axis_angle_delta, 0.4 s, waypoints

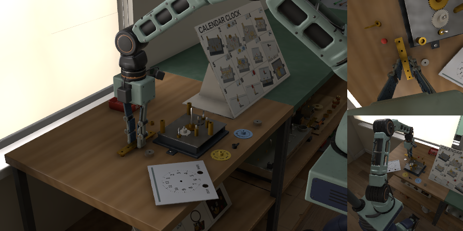R 577 163 25, 0 0 -100, -100 0 0, 21. Base. Camera -144 1004 671, 51 -72 -46, -82 -58 0

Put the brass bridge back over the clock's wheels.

position: -0.7 -0.8 10.1; rotation: 0.87 -0.40 -0.31 0.2; gripper: 0.0
base: 0.0 0.0 0.0
